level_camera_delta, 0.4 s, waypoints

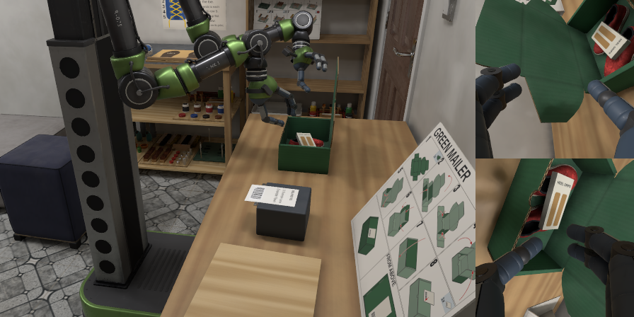R 137 439 1172, 62 77 11, 69 -61 38, 26, tips 0 -22 146, 12 21 147, -12 21 147. L 247 371 1346, 22 36 -91, -41 88 25, 72, tips 0 45 146, 12 -44 147, -12 -44 147. Base. Camera 1378, -1 44 90, 100 1 0

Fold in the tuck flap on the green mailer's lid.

R484507496532528508499t500500500i500500500m500501500 L507485478473483528501t500500500i500500500m500500500 B500500500
